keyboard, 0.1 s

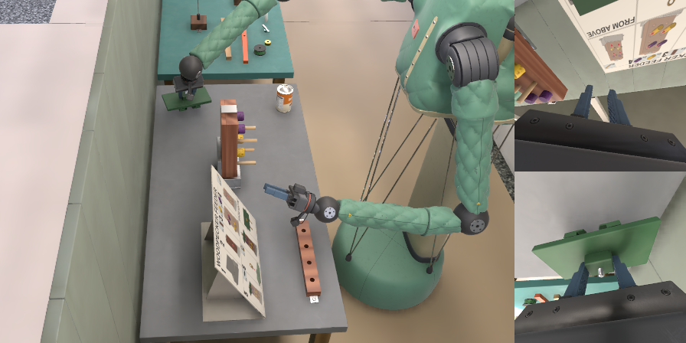R -227 1436 1815, -15 91 39, -93 -1 -36, 43. L 92 1334 1214, -94 -33 11, 7 -50 -86, 27. Camera 1527, 3 72 69, 100 -4 0

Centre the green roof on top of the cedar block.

R> d9 r21 s8 q3 x10
